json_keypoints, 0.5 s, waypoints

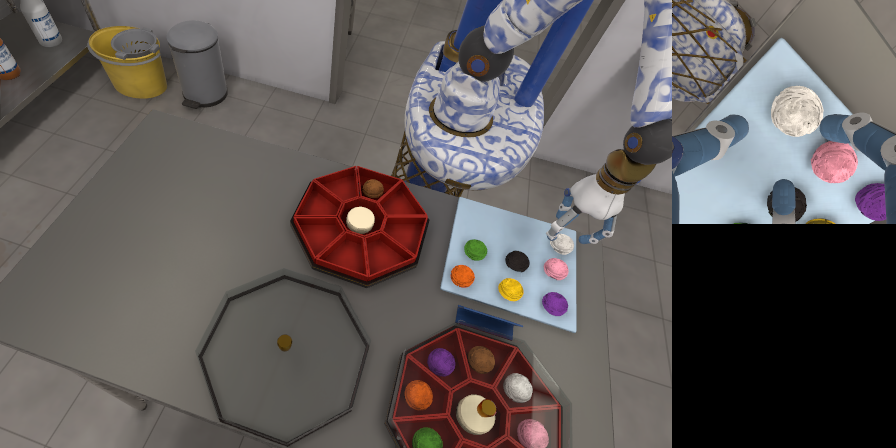R 318 264 66, 1 -1 -100, 97 25 1, 58, tips 0 -37 147, 32 19 147, -32 18 147. Base. Camera 937 -99 757, -55 -11 -83, -30 95 7
{"arm": {"points": [316.7, 265.5, 185.9, 280.5, 254.4, 65.5, 356.4, 274.2, 66.4], "thumb": [0.0, -37.1, 147.1], "index": [32.4, 18.8, 147.0], "middle": [-32.2, 18.5, 146.9]}, "base": [0.0, 0.0, 0.000]}

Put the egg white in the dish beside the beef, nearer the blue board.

{"arm": {"points": [317.1, 283.4, 177.9, 280.7, 273.7, 57.5, 356.7, 292.9, 58.4], "thumb": [0.0, -37.2, 147.0], "index": [32.3, 19.0, 147.2], "middle": [-32.3, 18.5, 146.8]}, "base": [0.0, -0.1, 0.000]}
